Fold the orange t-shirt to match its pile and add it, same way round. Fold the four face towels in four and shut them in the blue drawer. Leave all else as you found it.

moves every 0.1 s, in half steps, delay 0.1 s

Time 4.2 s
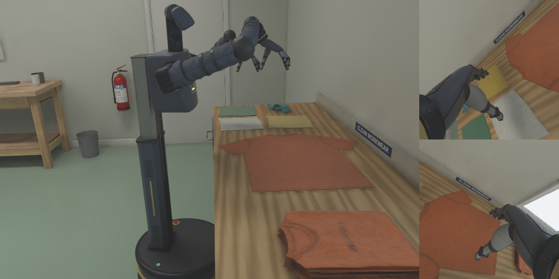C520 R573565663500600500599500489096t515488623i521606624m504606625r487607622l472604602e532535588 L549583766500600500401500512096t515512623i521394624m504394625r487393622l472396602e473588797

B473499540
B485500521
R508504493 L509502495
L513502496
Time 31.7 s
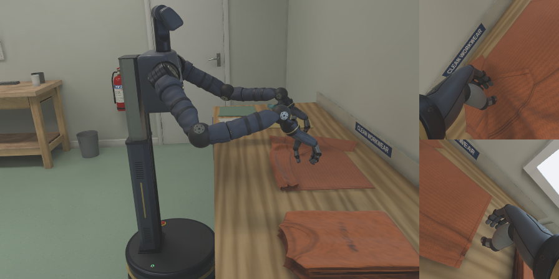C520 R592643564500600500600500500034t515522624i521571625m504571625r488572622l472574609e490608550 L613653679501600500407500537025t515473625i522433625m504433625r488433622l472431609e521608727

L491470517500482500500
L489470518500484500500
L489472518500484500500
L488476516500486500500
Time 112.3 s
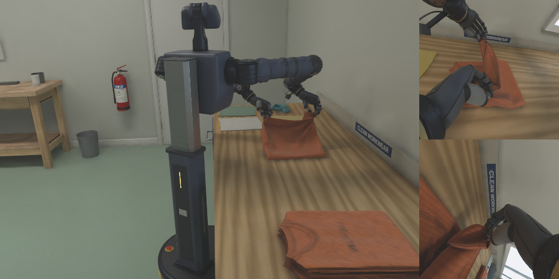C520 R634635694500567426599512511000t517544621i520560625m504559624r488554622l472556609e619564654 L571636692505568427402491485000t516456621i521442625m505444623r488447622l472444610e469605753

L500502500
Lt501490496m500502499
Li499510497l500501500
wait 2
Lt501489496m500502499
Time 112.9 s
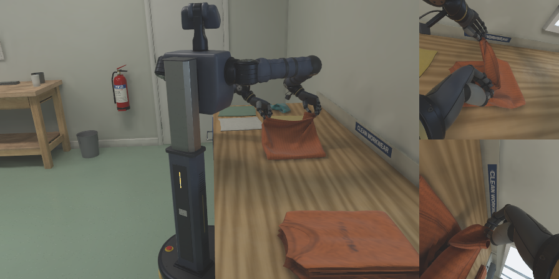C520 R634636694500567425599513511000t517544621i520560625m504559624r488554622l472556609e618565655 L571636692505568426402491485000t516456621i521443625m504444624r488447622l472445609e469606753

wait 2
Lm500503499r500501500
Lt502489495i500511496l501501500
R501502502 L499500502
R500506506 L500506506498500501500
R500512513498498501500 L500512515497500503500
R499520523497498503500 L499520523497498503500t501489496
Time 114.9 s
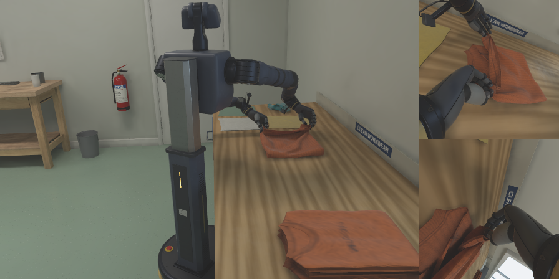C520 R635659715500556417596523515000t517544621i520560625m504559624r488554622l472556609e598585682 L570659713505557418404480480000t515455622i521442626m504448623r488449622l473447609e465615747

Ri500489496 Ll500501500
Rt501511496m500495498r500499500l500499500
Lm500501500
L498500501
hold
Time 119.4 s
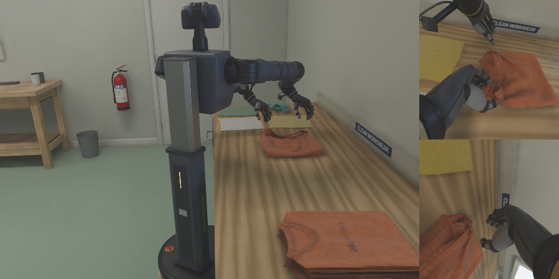C520 R630647724500574432595521524040t515519624i521574625m504574625r488575622l472577609e606573676 L573647726502574433405480475040t515481624i521426625m504426625r488425622l473424609e469601756

R497480484516498504500 L502480487516500504500
R499488490511498503500 L500488492509500503500
R499494496506500500500 L499494496504500501500
hold
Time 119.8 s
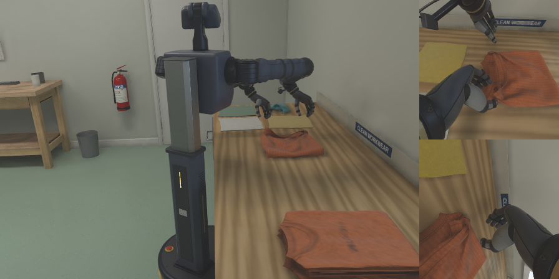C520 R630642721500582442594520528040t515519624i521574625m504574625r488575622l472577609e613568667 L573642724500581442406480472040t515481624i521426625m504426625r488425622l473424609e471595758

hold
hold
R499500498
B495500500
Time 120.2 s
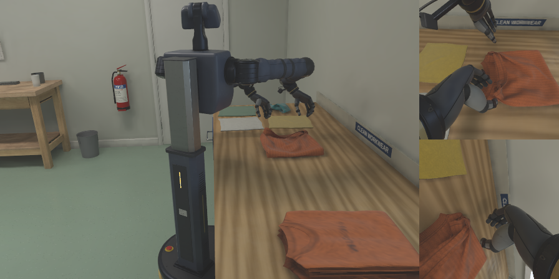C520 R629642721500582443594519528040t515519624i521574625m504574625r488575622l472577609e613568666 L573642724500582442406481472040t515481624i521426625m504426625r488425622l473424609e471594758

B483500500
B469500500
B456500500
B447500500
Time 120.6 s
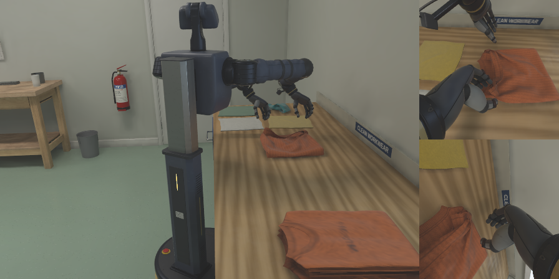C520 R625643714500582442594520528040t515519624i521574625m504574625r488575622l472577609e609568660 L569643717500581442406480472040t515481624i521426625m504426625r488425622l473424609e467594752

B442500499
B442500499
B447500499
B455500500
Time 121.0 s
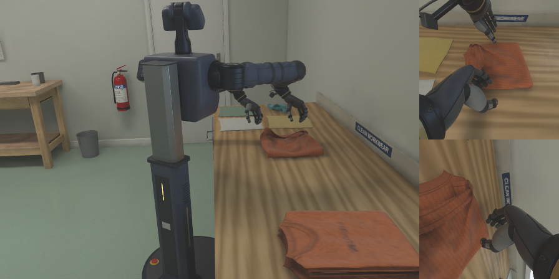C520 R611641691500582443594519528040t515519624i521574625m504574625r488575622l472577609e596568639 L555642694500582443406481472040t515481624i521426625m504426625r488425622l473424609e454594732

B467500500
B481500500
B494500497
B500500488
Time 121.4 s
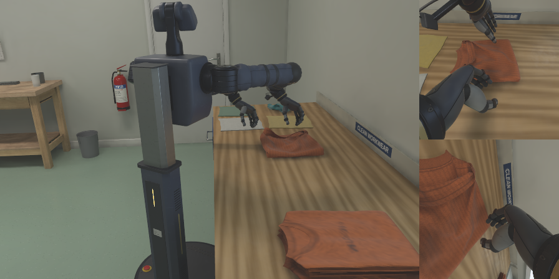C520 R604641680500582443594519528040t515519624i521574625m504574625r488575622l472577609e589568627 L548642683500582443406481472040t515481624i521426625m504426625r488425622l473424609e446595719

B501500473
R504502499 L504500499 B500500458
R502498491 L502496491 B500500446
R501498489 B500500437
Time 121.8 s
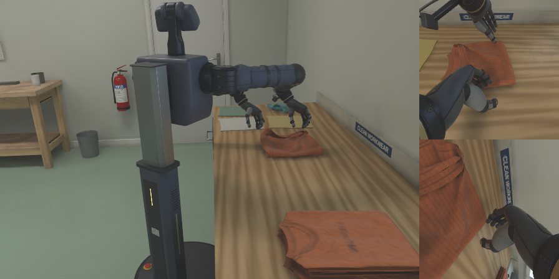C520 R612642668495582443596519519040t515519624i521574625m504574625r488575622l472577609e590568617 L556642676495582442404480481040t515481624i521426625m504426625r488425622l473424609e455595720

L501500498 B500500431
L502502499500502500500 B500500428
L500500500 B500500429
B500500433
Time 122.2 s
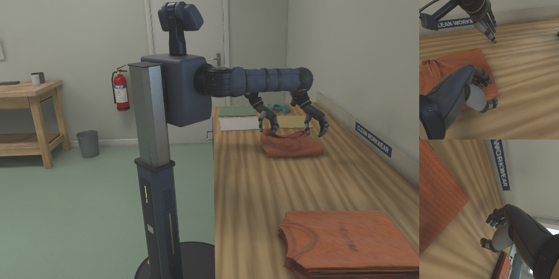C520 R622642633483582445598519498040t515519624i521574625m504574625r488575622l472577609e590568590 L570642653482582445402480503040t515481624i521426625m504426625r488425622l473424609e479595718

B500500440
R498498501 B500500450
R499498504 B500500463
L499500504 B500500478
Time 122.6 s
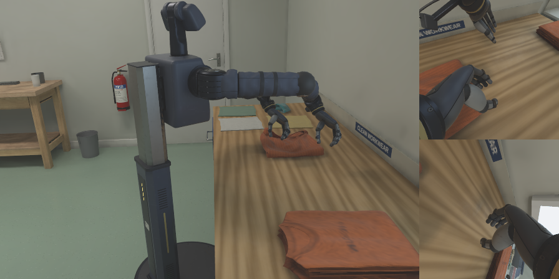C520 R625642605474582449596519481040t515519624i521574625m504574625r488575622l472577609e586568566 L577642633473582449404480519040t515481624i521426625m504426625r488425622l473424609e500594712

L499500504500498500500 B500500491
R497498505 L497500505
hold
hold
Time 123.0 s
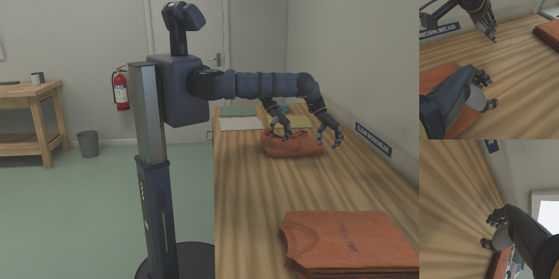C520 R625642601472582450596519479040t515519624i521574625m504574625r488575622l472577609e584568561 L577642630472582450404480521040t515481624i521426625m504426625r488425622l473424609e505594710

hold
R500500500
R499500504502496499500 L498500501502498499500
R500498513504492499500 L499500502504494499500
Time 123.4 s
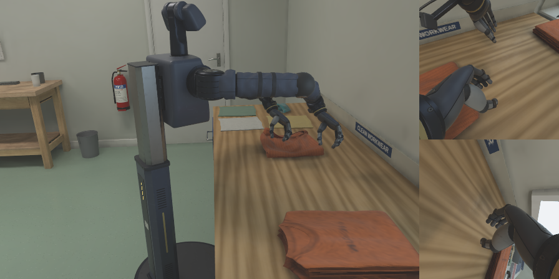C520 R625642601472582450596519479040t515519624i521574625m504574625r488575622l472577609e584568561 L577642630472582450404480521040t515481624i521426625m504426625r488425622l473424609e505594711

R500498521508486500500 L497498505508490498500
R500500527513480500500 L495498506511486497500
R501500531515476500500 L495500504514482498500
R502500535516474497500 L495500504514480498500
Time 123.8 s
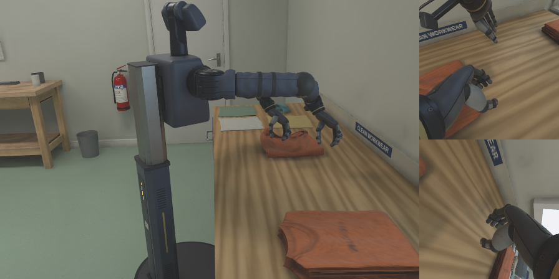C520 R626642606479586453598520492040t515519624i521574625m504574625r488575622l472577609e584567560 L577642632478586453402481511040t515481624i521426625m504426625r488425622l473424609e504593712

R502500535516472497500 L495500506513480496500
R502502533516472499500 L496500507515480495500
R502502533516474499500 L493502506516480497500
R502502533516474499500 L495502506516480497500
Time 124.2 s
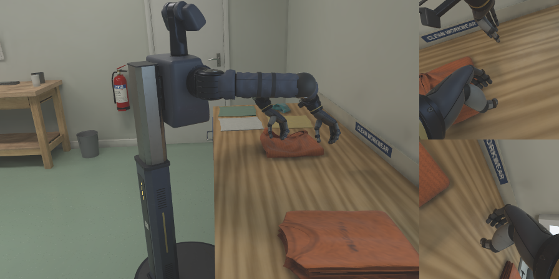C520 R626643614489591460597519515040t515519624i521574625m504574625r488575622l472577609e584567557 L576643633487591460402483494040t515481624i521426625m504426625r488425622l473424609e505591712

R501504531516472499500e499500482 L496504507515480495500
R500504529516472497500e499498482 L496504507515480495500e510496491
R502504529518474497500 L496504507514480498500
R503504530518472499500 L497502505513480496500
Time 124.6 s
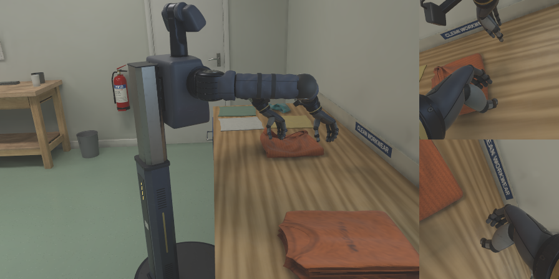C520 R627643622497595470592514537040t515519624i521574625m504574625r488575622l472577609e584568553 L576643635495595469404488477040t515481624i521426625m504426625r488425622l473424609e506591711

R502508527516472499500 L495506506516480497500
R504506526516474499500 L496506507516480497500
R501506525516474499500 L496506507516480497500
R503506524516472497500 L497506509515480495500
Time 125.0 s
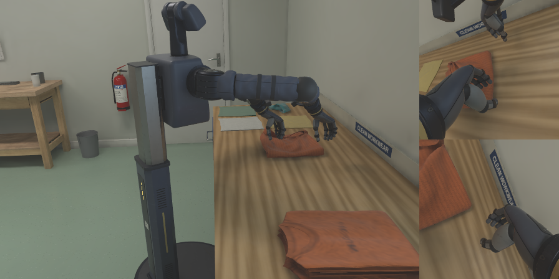C520 R628645628503598482582508556040t515519624i521574625m504574625r488575622l472577609e583570550 L575645637501598480408493461040t515481624i521426625m504426625r488425622l473424609e509591707

R503506524516472497500 L498506507515480495500
R503510522516474499500 L496510507516480497500
R503510522516474499500e498506492 L498510507514480498500
R503510522516472499500 L498508509514478498500
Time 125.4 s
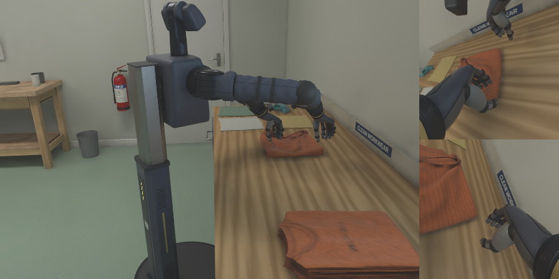C520 R628647634506600494569500573040t515519624i521574625m504574625r488575622l472577609e583572547 L575647639506599492415501447040t515481624i521426625m504426625r488425622l473424609e512592702

R503510522516472499500 L498508509516478497500e517500472
R502510520516472499500 L498508509515480495500e516500470
R502510520516472499500 L500508508515480495500e514504471
R504510520512472498500 L498512509514480498500
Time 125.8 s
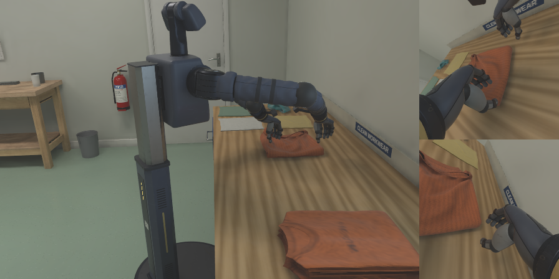C520 R629649639507599508551490585040t515519624i521574625m504574625r488575622l472577609e583574547 L575648642510599504425510435040t515481624i521426625m504426625r488425622l473424609e515593696

R504516520508470498500 L498514509510478497500
R504518520506468498500 L499518511508476498500e498528473
R503524518504468499500 L500524513506476498500e492540473
R503526516504468499500 L502528512503476497500e486546475
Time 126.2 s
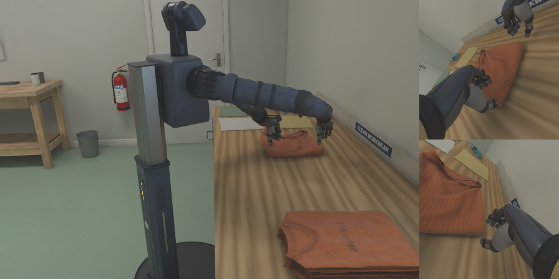C520 R630652644505599515531484594040t515519624i521574625m504574625r488575622l472577609e582581550 L575652644510599513438516424040t515481624i521426625m504426625r488425622l473424609e516597690

R501526516504470499500 L501528510503476497500e486546473
R502522514504474499500 L499526511503480497500e491532476
R500516508504482499500 L498520507501486498500
R499510504504488499500 L499512504502490499500
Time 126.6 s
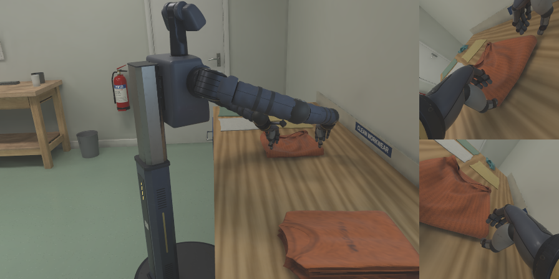C520 R630658647501598518511482598040t515519624i521574625m504574625r488575622l472577609e580591557 L575658647509598516451519415040t515481624i521426625m504426625r488425622l473424609e514605685

R499506502
R501500502499498498500 L500500500
R500500500
hold
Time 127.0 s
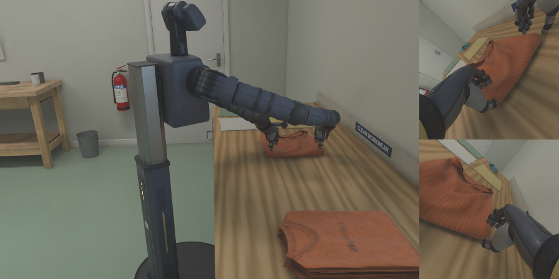C520 R630659647501598519507480598040t515519624i521574625m504574625r488575622l472577609e579593560 L575659647509598517454519413040t515481624i521426625m504426625r488425622l473424609e514606683

Rt500497500i500503500m500503500r500503500l500503500 Lt500503500i500497500m500497500r500497500l500497500
R499508498 L500508500
R498520501 L499520498
R496538501 L499538496
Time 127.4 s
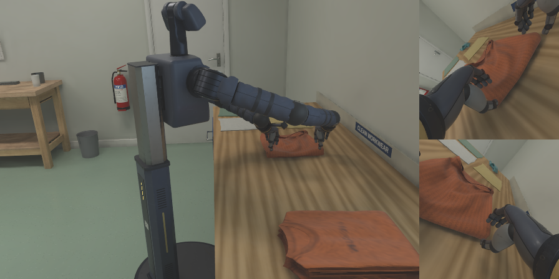C520 R630660647502598519507481598045t515517624i521577625m504577625r488577622l472579609e579594560 L575660647509598517454519414045t515483624i521423625m504423625r487423622l472421610e514607683

R496550501 L499550496e480536483
R496542501 L499544496e480536483
R496528501 L497528497
R498516501 L499516498
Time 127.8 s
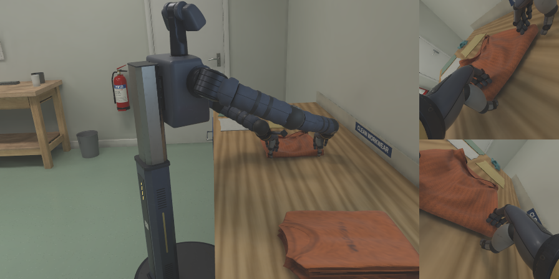C520 R630669647501598519507481598046t515516624i521577625m504577625r488578622l472580609e577599563 L575669646509598517454519414046t515484624i521423625m504423625r487423622l472421610e511613680

R500512500 L500512500
R500508500 L500508500
R500506500 L500506500
R500504500
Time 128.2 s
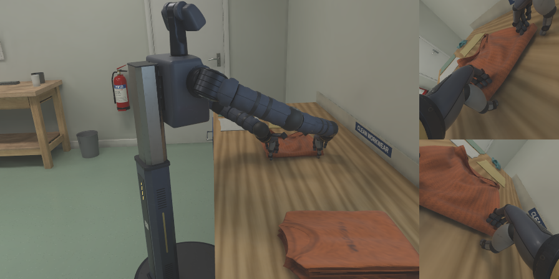C520 R629671648502598519507480598046t515516624i521577625m504577625r488578622l472580609e576600565 L575671646509598517454519414046t514484624i521423625m504423625r487422622l472421610e510614679

hold
Lt501501501
Rt501500501
Rm500501500
hold
Rt500501500r500497500l500498500 Lt501499500r500503500l500503500
R501506502t501506499i500497500m500498500r500494500l500494500 L501506502t501494499i500503500m500501500r500506500l500506500
R499504504t501511498i500495499m500497499 L501506504t501489498i500505499m500503499
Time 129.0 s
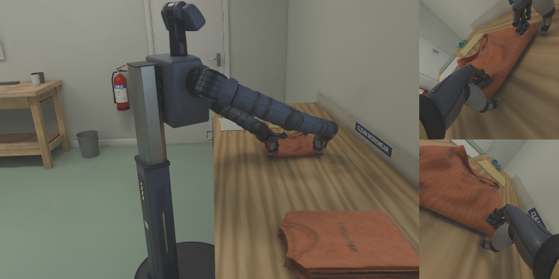C520 R629671647502598519507481598046t515517625i521577625m504578625r488577622l472579609e576600565 L575671646509598517454519414045t514483625i521423625m504423625r487423622l472421610e510614679

R500504506t501518497i500491499m500495499 L502504508t502483497i500509499m500505499
Rt501516497i500491499m500495500r500497500l500498500 Lt501484497i500509499m500505499r500503500l500502500
R501500504t501515497i499490499m500494500r500496500l500497500 L501500504t501485496i500510498m500506499r500503500l500503500
R499500502t499492502i500499501m500497501r500498500l500498500 L501500502t501488496i500509498m500506499r500505500l500504500
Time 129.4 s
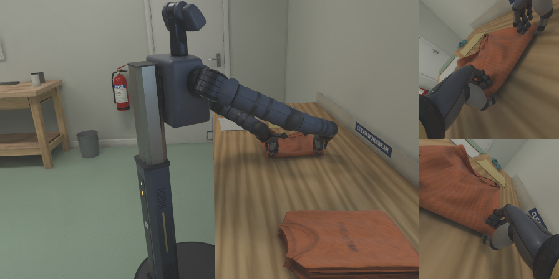C520 R629672648502598519507481598024t516532622i521570625m504573624r487572622l472574609e576601566 L575672647509598517454519414024t516468622i521430625m504427624r488429622l472427610e510614679

R501500502t499495502i500500501m500500501r500496500l500496500 L503502503t500491498i500508499m500506500r500505500l500505500
R501502504t500503500i500496500m500498500r500496500l500496500 L503502503m500505500r500504500
Rt501515496i500492498m500496499 L501500504t500495499i500506499m500505500r500504500l500504500
R501502504t501517495i500491498m500495499r500497500l501497500 L501500504i500506499m500505500r500504500l500504500
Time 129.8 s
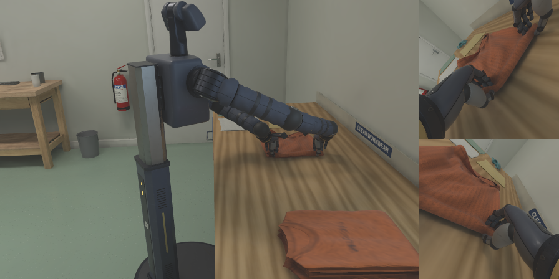C520 R629672649502598519507480598022t515531623i521567625m504570625r487568622l472569609e576601567 L575672648509598517454519414009t517459620i521436624m504433624r488434622l472432610e510614680

R501502504t501513496i500492498m500495499r500497500l501497500 L501502504t500497500r500505500l500504500
R499502504t501510497i499492498r500497500l500497500 L503502503t500495499i499506499
R499502504t501510496i499491497m500495499r500497500 L503502503t500493498i499507498m500504499r500503500l500502500
R501502504t501510496i499490497r500497500l500498500 L501502504t500490497i499508498m500505499r500503500l500503500
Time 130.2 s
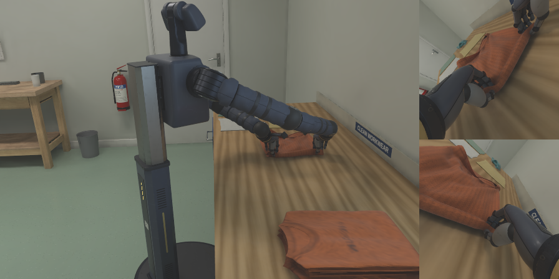C520 R629671650502598520507480598008t516542621i521564625m504566624r487564622l473566609e576601568 L576671649509598517454519414007t517459621i521438624m504437624r487438622l472436610e510614680

R501504504t501511496m500495499l500498500 L501502504t500489496i500509498
R501504504 L503502503r500503499
R501504504i500490497 L504502505t500488495i500510497m501505498r500503499l500502500
R501502504t501511496i500489497r500498500l500499500 Lt500487495i500511497m501505498
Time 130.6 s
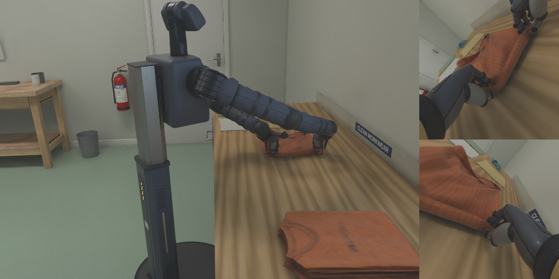C520 R629671651502598520507480598005t516543621i520563625m504564624r487562622l472563609e575601569 L576671649509598517454519414004t517458621i521439625m504438625r487440622l472439610e510613680

R502504506m500496499 L502502506r500503500
Rl500499500 L502502506m500505499
Ri499488497m500495499r500498500l500499500 Lt500486494i499511496m500506498l501501500
Rt501512495
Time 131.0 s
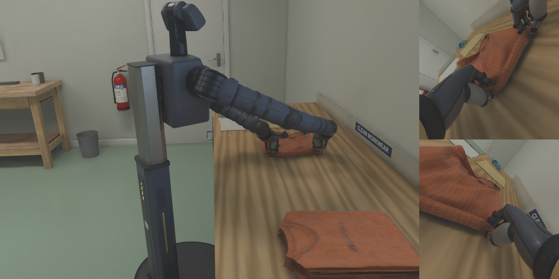C520 R629671652502598519507480598005t517543621i521563625m504564625r487560622l472562609e575601570 L576671650509598517454519414004t517458622i521440625m504439625r487442622l472441610e510613681

R501504504l500499500 L503504503r500502499l500501500
Rt501513495i500488496m501495498l500499500
Rr500499500l500499500
hold
Rr500499500l500499500
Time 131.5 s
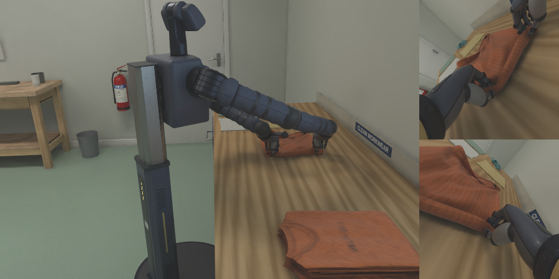C520 R630671652502598519507480598004t517543622i521563625m504563625r487559622l472560609e575601570 L577671650509598517454519414004t517458622i521440625m504440625r487443622l472442610e510613681

Ri499487496
hold
hold
Rt501514494r500499500
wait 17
R501496502 L501496504
R501488502498500501500 L502486506498498501500
R501472504498498501500 L500472508
R499456504498498501500m500495498e517470487 L498458509498498501500
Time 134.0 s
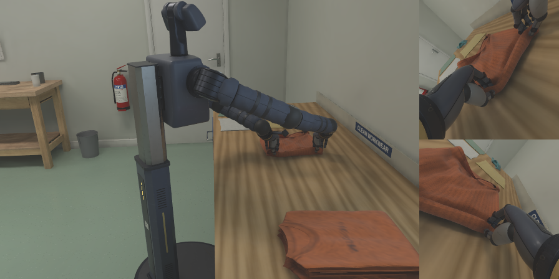C520 R630669652501598519507481598004t517543622i521562626m504562625r487559622l472560609e576600569 L577669651508598516454518413004t517458622i521440625m504440625r487443622l472442610e510613682

R500446506498502501500e520458482 L499450511498500501500i499512496
R498440507498504501500r500499499e516460478 L498446513498504501500e507474529
R498438509498506501500l501499500 L499444517498506501500e505472536
R500440513498508501500 L498446521499508502500t501485494i500512496m500506498l500501500e502474535
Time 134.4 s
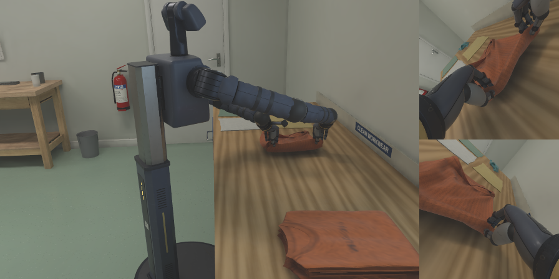C520 R629657654501599517508483598004t517543622i520562626m504562624r487558622l472560609e579592565 L576658653509599515453517413004t517458622i520440625m504440625r487443621l472442610e511609687

R498440513498510501500 L499448523499508502500e498474536
R496438514498510501500 L497448526498508501500
R495438512498510501500 L497448526498508501500r500502500
R497440509498508501500 L498448528499508502500
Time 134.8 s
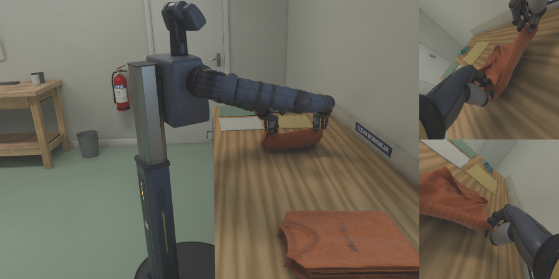C520 R629644656502599516515484598004t517543622i520562626m504562624r487558621l473559609e582583562 L576647659509599513448516416004t517458622i521439625m504440625r487443621l472443610e511603695

R498442507498508501500 L498448528499508502500
R495442506498510501500 L497448526498508501500
R492440500498514501500e507446488 L497448526500510500500e494468535
R489438497498518501500 L495446525501512502500e494466535
